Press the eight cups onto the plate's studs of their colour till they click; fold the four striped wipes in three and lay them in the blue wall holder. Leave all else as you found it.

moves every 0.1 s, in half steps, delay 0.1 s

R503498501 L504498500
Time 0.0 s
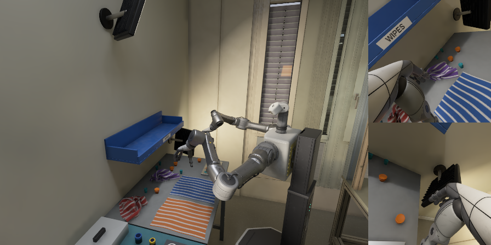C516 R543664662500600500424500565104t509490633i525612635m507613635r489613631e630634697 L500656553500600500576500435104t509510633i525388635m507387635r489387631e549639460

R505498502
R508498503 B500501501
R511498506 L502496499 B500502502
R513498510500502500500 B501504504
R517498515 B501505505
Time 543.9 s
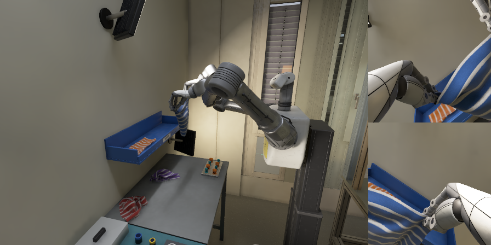C516 R504556592476597502407476526000t517542635i528553635m507554636r489551631e570576640 L485564541458589520580546462000t518454635i528447636m507447636r489448632e540516433

R505484503506494494500t503525490e511470507 L503510497501506502500t503476490e491514492
Rt503525490 L503504497t503476490
Rt503525490 Lt503476490
Rt503525490 Lt503476490
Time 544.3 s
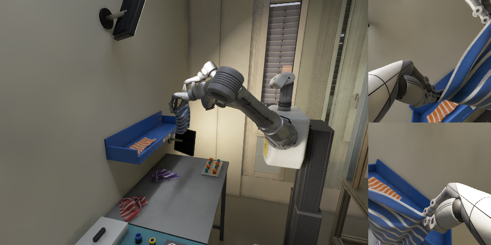C516 R504553593480598505405479521000t517542635i528553635m507554636r489551631e573568642 L485566540458588522578547459000t518454635i528447636m507447636r489448632e538519430

Rt503525490 Lt503476490
Rt503525490 Lt503476490
Rt503525490 Lt503476490
Rt503525490 Lt503476490
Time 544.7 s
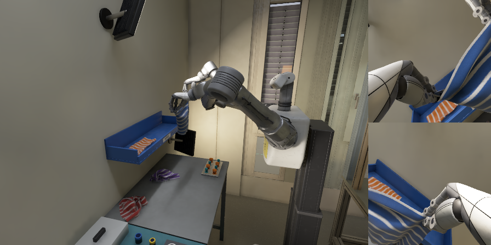C516 R504553593480598505405479522000t517542635i528553635m507554636r489551631e573568642 L485566540458588522578547459000t518454635i528447636m507447636r489448632e539519430

Rt503525490 Lt503476490
Rt503525490 Lt503476490
Rt503525490 Lt503476490
Rt503525490 Lt503476490
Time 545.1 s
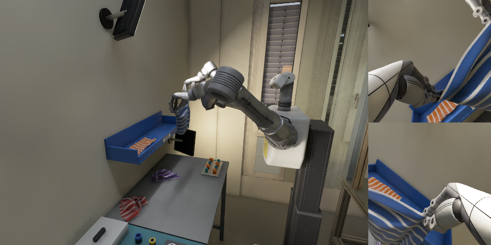C516 R504553593480598505405479522000t517542635i528553635m507554636r489551631e573568642 L485566540458588522578547459000t518454635i528447636m507447636r489448632e539519430

Rt503525490 Lt503476490
Rt503525490 Lt503476490
Rt503525490 Lt503476490
Rt503525490 Lt503476490
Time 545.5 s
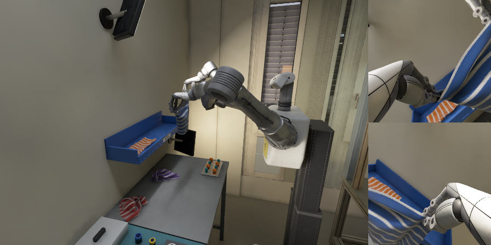C516 R504553593480598505405479522000t517542635i528553635m507554636r489551631e573568642 L485566540458588522578547459000t518454635i528447636m507447636r489448632e539519430

Rt503525490 Lt503476490
Rt503525490 Lt503476490
Rt503525490 Lt503476490
Rt503525490 Lt503476490
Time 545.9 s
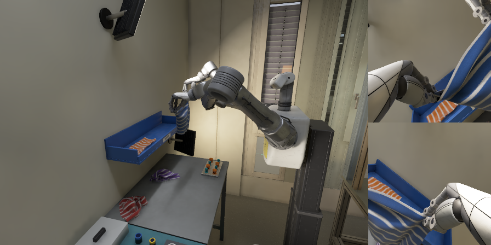C516 R504553593480598505405479522000t517542635i528553635m507554636r489551631e573568642 L485566540458588522578547459000t518454635i528447636m507447636r489448632e539519430

Rt503525490 Lt503476490
Rt503525490 Lt503476490
Rt503525490 Lt503476490
Rt503525490 Lt503476490
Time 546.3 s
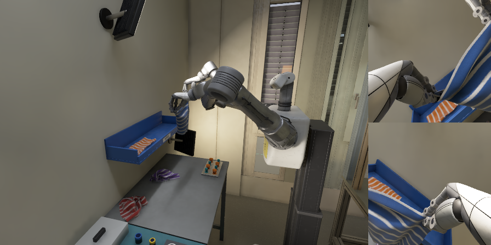C516 R504553593480598505405479522000t517542635i528553635m507554636r489551631e573568642 L485566540458588522578547459000t518454635i528447636m507447636r489448632e539519430

Rt503525490 Lt503476490
Rt503525490 Lt503476490
Rt503525490 Lt503476490
Rt503525490 Lt503476490
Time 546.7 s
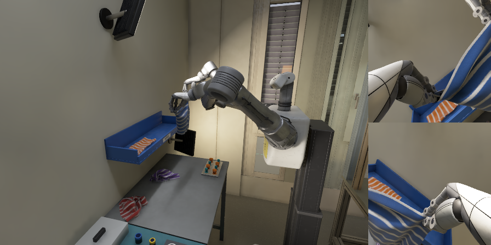C516 R504553593480598505405479522000t517542635i528553635m507554636r489551631e573568642 L485566540458588522578547459000t518454635i528447636m507447636r489448632e539519430

Rt503525490 Lt503476490
Rt503525490 Lt503476490
Rt503525490 Lt503476490
Rt503525490 Lt503476490
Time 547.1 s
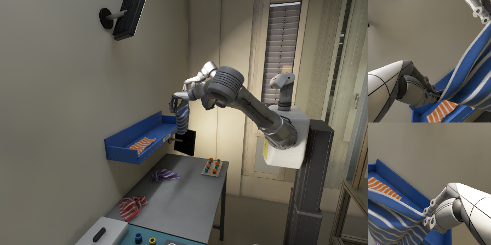C516 R504553593480598505405479522000t517542635i528553635m507554636r489551631e573568642 L485566540458588522578547459000t518454635i528447636m507447636r489448632e539519430

Rt503525490 Lt503476490
Rt503525490 Lt503476490
Rt503525490 Lt503476490
Rt503525490 Lt503476490
Rt503525490 Lt503476490
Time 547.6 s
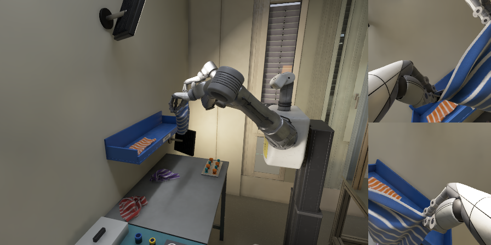C516 R504553593480598505405479522000t517542635i528553635m507554636r489551631e573568642 L485566540458588522578547459000t518454635i528447636m507447636r489448632e539519430

Rt503525490 Lt503476490
Rt503525490 Lt503477491i494513495m499508496
Rt503525490 Lt501489495i497504498m500499498r500493501
Rt503525490 Lt498508499i498489501m500486501r500485501
Rt503525490 Lt497521499i498478500m501478499r500473501
Rt503525490 Lt496522500i499478500m499480500r500481500
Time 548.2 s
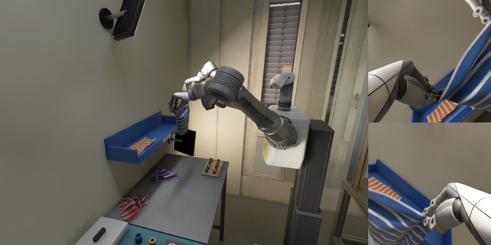C516 R504553593480598505405479522000t517542635i528553635m507554636r489551631e573568642 L485566540458588522578547459000t518455634i527443637m507443636r489441632e539519430

Rt503525490 Li499485499m499488499r500490499
Rt503525490 Lt499505500i499495499
Rt503525490 Li499500499m500499500
Rt503525490
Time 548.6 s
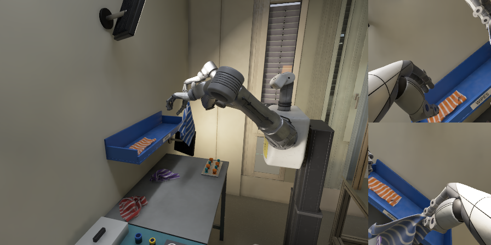C516 R504553593480598505405479522000t517542635i528553635m507554636r489551631e573568642 L485566540458588522578547459037t514476634i525422636m506423635r489423632e539519430

Rt503525490
Rt503525490
Rt503525490
Rt503525490
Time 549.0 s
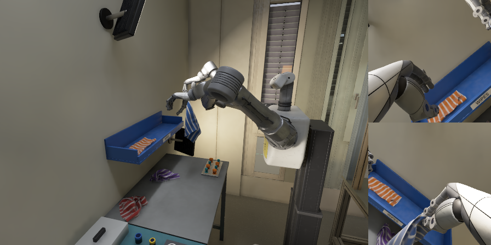C516 R504553593480598505405479522000t517542635i528553635m507554636r489551631e573568642 L485566540458588522578547459037t514476634i525423635m506423636r489423632e539519430

Rt503525490
Rt503525490
Rt503525490
Rt503525490 L504500499502500499500
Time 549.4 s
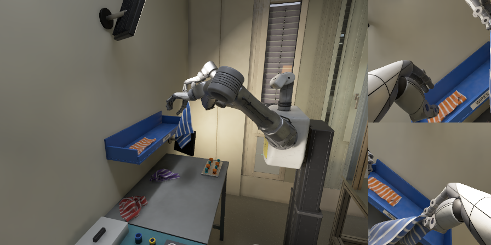C516 R504553593480598505405479522000t517542635i528553635m507554636r489551631e573568642 L485566540458588522578547459037t514476634i525423635m506423636r489423632e539519430

R503494497499498498500t503525490e503492501 L503506497508500497500
R503490495499496498500t503525490e508482506 L502514493516502492500
R499486492499494498500t503525490e508478504 L500524487524502490500
R499484490499492498500t503525490e507476502 L501530483530502488500
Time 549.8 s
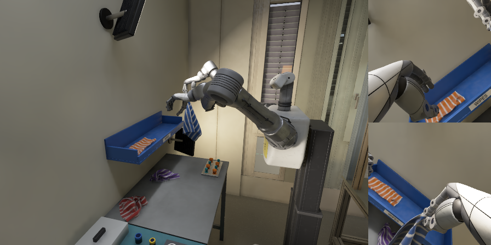C516 R504553592481598504404480520000t517542635i528553635m507554636r489551631e573566642 L485568540461588527579547461037t514476634i524423635m506423636r489423632e538522428

R501484489499494498500t503525490e504478499 L501534483534502487500
R501484489499494498500t503525490e507478502 L499534485535504486500
R501484491499494498500t503525490e506476500 L500534487534504487500
R501482491499494498500t503525490e506474498 L500534487533502485500
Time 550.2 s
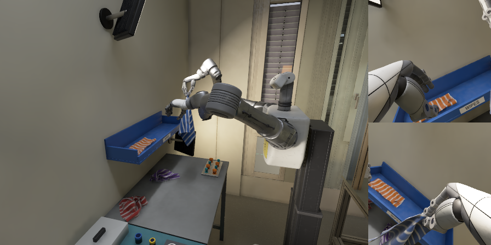C516 R504550590482598503403482516000t517542635i528553635m507554636r489551631e575561643 L485574538469583547583548471037t514476634i524423635m506423636r489423632e535533419

R501480491500494500500t503525490e503478497 L502534487533502485500
R500482494500496500500t503525490e503480497 L502534487534502487500
R500482494499496498500t503525490e506478498 L502536487534504487500
R500484494499496498500t503525490e505476496 L500536487534504487500
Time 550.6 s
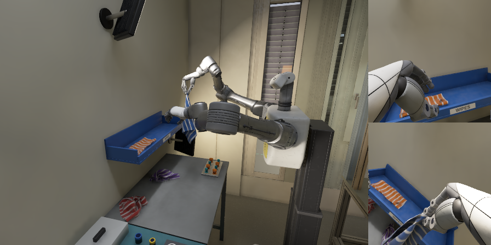C516 R503547588483599503402483512000t517542635i528553635m507554636r489551631e576556642 L485581536477572565587545481037t514476634i524423635m506423636r489423632e534546411

R499482492498496501500t503525490e505478496 L500536487534504487500
R499482492498496501500t503525490e505478496 L501536489535502486500
R502482493500496500500t503525490e505478496 L504538494535502484500e493604479
R502482493500496500500t503525490e504478494 L506538500533502485500e491620486
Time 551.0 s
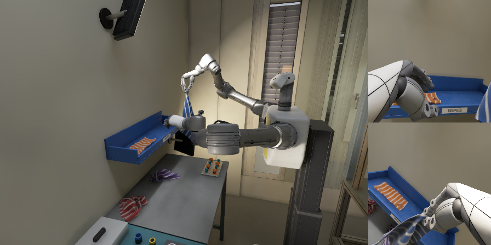C516 R502543587484599502402484510000t517542635i528553635m507554636r489551631e578550642 L485588534485556581591540489037t514476634i524423635m506423636r489423632e534562405

R500482494t503525490e501490496 L508540506534502487500e496630493
R500482494500496500500t503525490e494490489 L512542511534504487500e499638503
R500482494500496500500t503525490 L514544516535502486500e504646511
R500482494t503525490 L515544518535502486500e513658521
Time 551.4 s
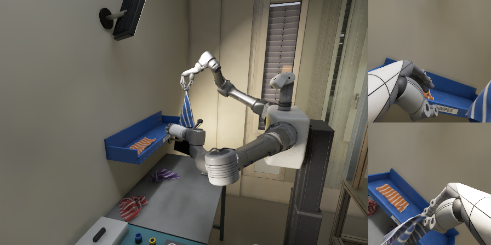C516 R502540585484599502401484507000t517542635i528553635m507554636r489551631e578547640 L487596535491538592595532496037t514476634i524423635m506423636r489423632e533586402

R500482494498498501500t503525490 L515542520535502486500e525668530
R500484494500496500500t503525490 L515542520535502486500e539674540
R501482496500496500500t503525490 L515544520534502487500e553676552
R502482493500496500500t503525490 L515544520534502487500e570676565
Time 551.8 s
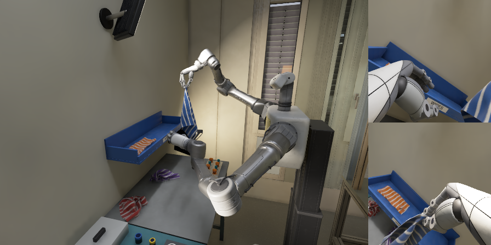C516 R501537583485599501401485505000t517542635i528553635m507554636r489551631e577545638 L490604538496515599597522501037t514476634i524423635m506423636r489423632e538618407

R502482493499496498500t503525490 L515544520535500486500e584670582
R500482494t503525490 L515542520535500486500e597662596
R500482494500496500500t503525490 L516544522535500486500e610648609
R500484494t503525490 L516542522534502487500e615626618
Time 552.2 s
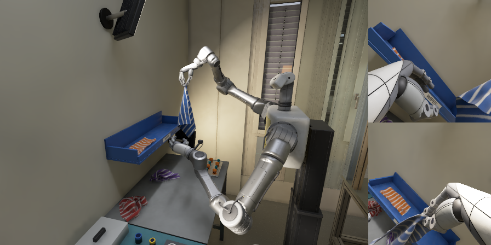C516 R500533582486599501401486503000t517542635i528553635m507554636r489551631e576542636 L492613542497492600599512504037t514476634i524423635m506423636r489423632e554651421

R501484496t503525490 L515538520530500488500
R501488496500498500500t503525490 L511532515526500489500
R501490496t503525490 L510526511520500491500
R501492496500498500500t503525490 L507516508515500495500
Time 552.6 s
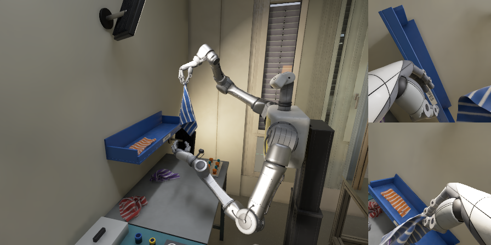C516 R499531581486599500401486501000t517542635i528553635m507554636r489551631e575540634 L495620546496472596600503504037t514476634i524423635m506423636r489423632e576671441

Rt503525490 L506506504
Rt503525490 L503502501
Rt503525490
Rt503525490
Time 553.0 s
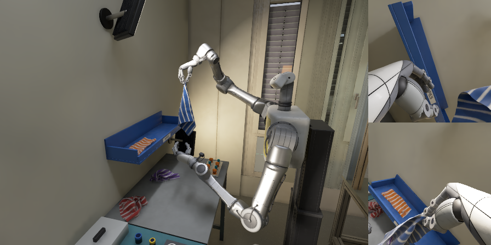C516 R499530580486599500401486500000t517542635i528553635m507554636r489551631e575540633 L495622547496465594600500505037t514476634i524423635m506423636r489423632e582675449

Rt503525490
Rt503525490
Rt503525490 L503496501
Rt503525490
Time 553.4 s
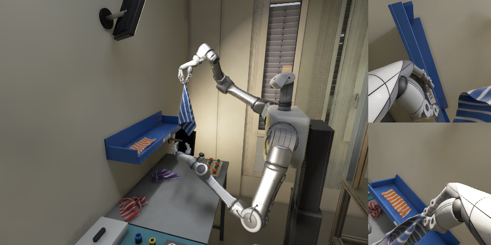C516 R499530580486599500401486500000t517542635i528553635m507554636r489551631e575540633 L495622547496465594600500505037t514476634i524423635m506423636r489423632e582675449

Rt503525490
Rt503525490
Rt503525490
Rt503525490
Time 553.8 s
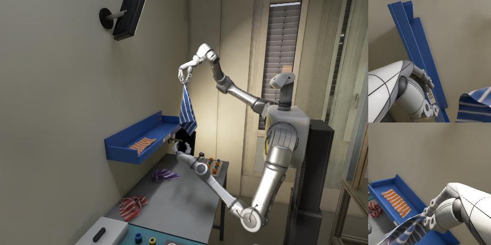C516 R499530580486599500401486500000t517542635i528553635m507554636r489551631e575540633 L495622547496465594600500505037t514476634i524423635m506423636r489423632e582675449

Rt503525490
Rt503525490
Rt503525490
Rt503525490
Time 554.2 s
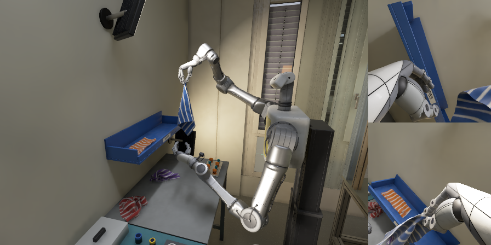C516 R499530580486599500401486500000t517542635i528553635m507554636r489551631e575540633 L495622547496465594600500505037t514476634i524423635m506423636r489423632e582675449

Rt503525490
Rt503525490
Rt503525490
Rt503525490
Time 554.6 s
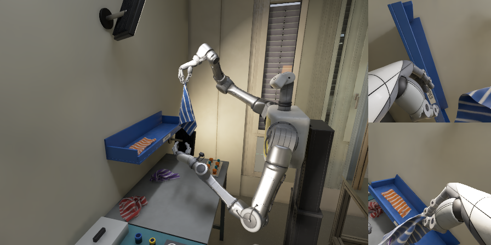C516 R499530580486599500401486500000t517542635i528553635m507554636r489551631e575540633 L495622547496465594600500505037t514476634i524423635m506423636r489423632e582675449

Rt503525490
Rt503525490
Rt503525490
Rt503525490
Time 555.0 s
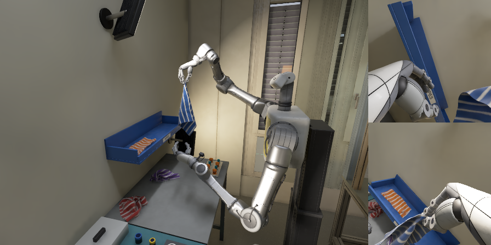C516 R499530580486599500401486500000t517542635i528553635m507554636r489551631e575540633 L495622547496465594600500505037t514476634i524423635m506423636r489423632e582675449

Rt503525490
Rt503525490
Rt503525490
Rt503525490
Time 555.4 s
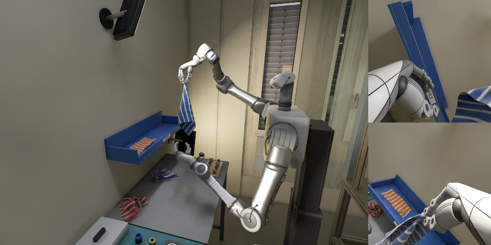C516 R499530580486599500401486500000t517542635i528553635m507554636r489551631e575540633 L495622547496465594600500505037t514476634i524423635m506423636r489423632e582675449

Rt503525490
Rt503525490
Rt503525490
Rt503525490
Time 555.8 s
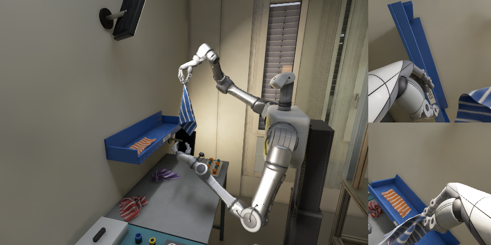C516 R499530580486599500401486500000t517542635i528553635m507554636r489551631e575540633 L495622547496465594600500505037t514476634i524423635m506423636r489423632e582675449

Rt503525490
Rt503525490
Rt503525490
Rt503525490
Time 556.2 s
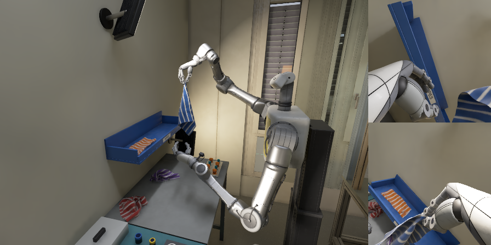C516 R499530580486599500401486500000t517542635i528553635m507554636r489551631e575540633 L495622547496465594600500505037t514476634i524423635m506423636r489423632e582675449

Rt503525490
Rt503525490
Rt503525490
Rt503525490
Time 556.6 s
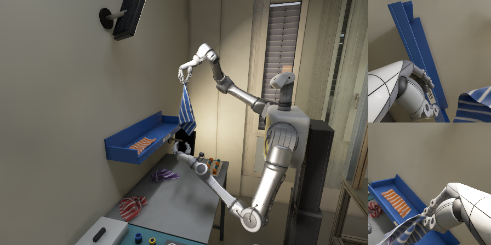C516 R499530580486599500401486500000t517542635i528553635m507554636r489551631e575540633 L495622547496465594600500505037t514476634i524423635m506423636r489423632e582675449

Rt503525490
R504498499500496500500t503525490
R505498496501490497500t503525490
R504498494505482496500t503525490
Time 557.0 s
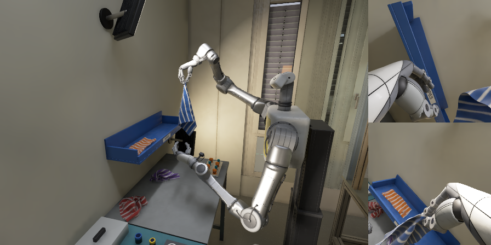C516 R499530580486599500401486498000t517542635i528553635m507554636r489551631e575540634 L495622547496465594600500505037t514476634i524423635m506423636r489423632e582675449

R504496492506474494500t503525490
R506496492508468493500t503525490
R506496492508466493500t503525490
R506498492508466493500t503525490
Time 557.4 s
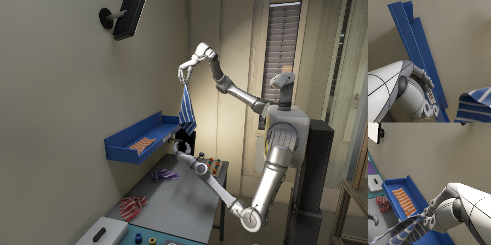C516 R500530579490599503403491478000t517542635i528553635m507554636r489551631e574540632 L495622547496465594600500505037t514476634i524423635m506423636r489423632e582675449

R506498492508466493500t503525490
R506496492508466493500t503525490
R505496490508466493500t503525490
R505498490508466493500t503525490
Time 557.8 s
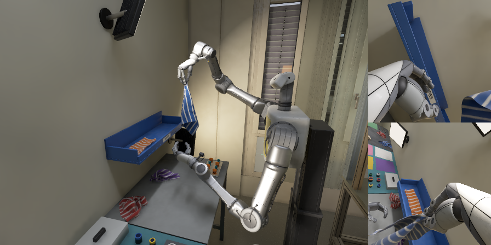C516 R501529578494600507411498455000t517542635i528553635m507554636r489551631e573539630 L495622547496465594600500505037t514476634i524423635m506423636r489423632e582675449

R506498492508468493500t503525490
R506498492508468493500t503525490
R508498491508466493500t503525490e490488476
R508496491508466491500t503525490e496478476
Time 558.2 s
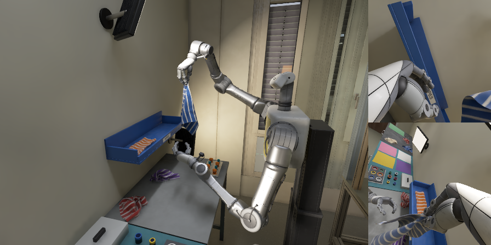C516 R501529576497599512424506435000t517542635i528553635m507554636r489551631e570538626 L495622547496465594600500505037t514476634i524423635m506423636r489423632e582675449

R508496491508466491500t503525490e498474475
R507496489508466493500t503525490e496476474
R505498490508466493500t503525490e497478472
R506498492508468493500t503525490e498474469
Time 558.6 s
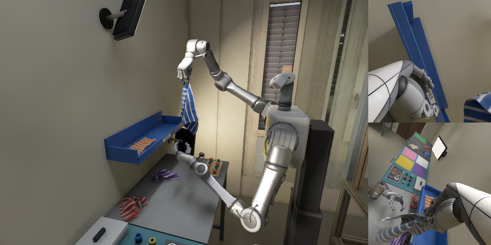C516 R502529575499598518443514419000t517543635i528553635m507554636r489551631e570533622 L495622547496465594600500505037t514476634i524423635m506423636r489423632e582675449

R506498492508468493500t503525490e500472468
R508496491508466493500t503525490e499470465
R508496491508466493500t503525490e498472461
R508498491508466493500t503525490e497474459
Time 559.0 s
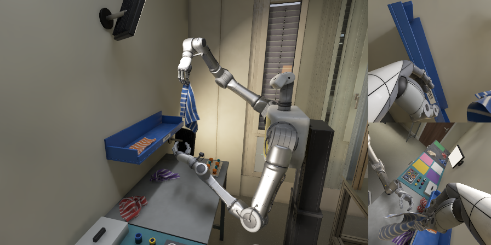C516 R503529573499597523465522409000t517543635i528553635m507554636r489551631e570527616 L495622547496465594600500505037t514476634i524423635m506423636r489423632e582675449

R508498491508466493500t503525490e496474455
R508498491508466493500t503525490e494476451
R508498491508468493500t503525490e493478448
R508498491508468493500t503525490e492480446
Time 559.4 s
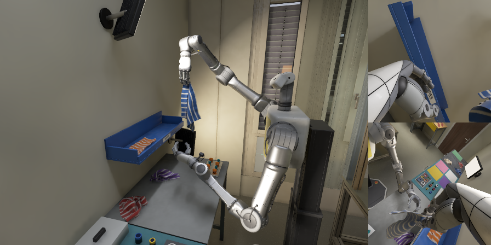C516 R503529572498596528490528405000t517543635i528553635m507554636r489551631e570522608 L495622547496465594600500505037t514476634i524423635m506423636r489423632e582675449

R508498493508470493500t503525490e497478446
R508498493507476496500t503525490e502474449
R507498496505482496500t503525490e506474454
R508498497504488499500t503525490e505480465
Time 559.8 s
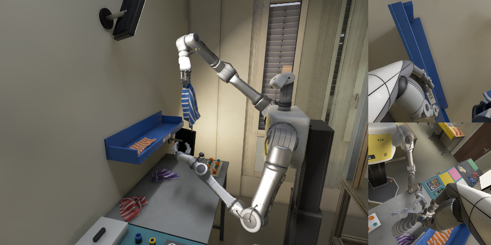C516 R504529570496594533509533406000t517543635i528553635m507554636r489551631e571517599 L495622547496465594600500505037t514476634i524423635m506423636r489423632e582675449

Rt503525490
Rt503525490
Rt503525490
Rt503525490
